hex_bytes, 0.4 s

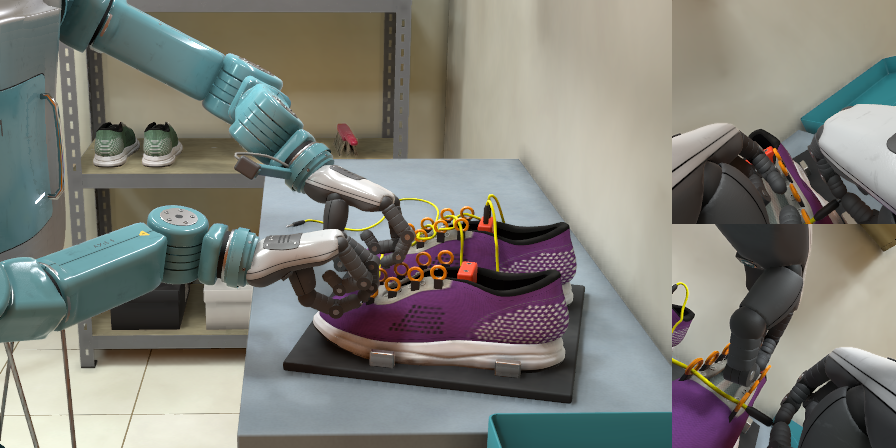R 37 470 1157, 68 73 2, 73 -67 -16, 0, tips 18 39 107, 20 51 109, 6 45 63. L 49 450 1203, 19 92 -34, -94 27 22, 6, tips 18 -32 106, 18 -62 108, 7 -43 74. Base. Camera 555, 0 31 95, 100 -1 0

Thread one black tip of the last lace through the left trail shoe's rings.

76D83F79080D7A27A5FE680080080080080080080080080090F80184F8078867D4F08800800800800800800800800800800800800
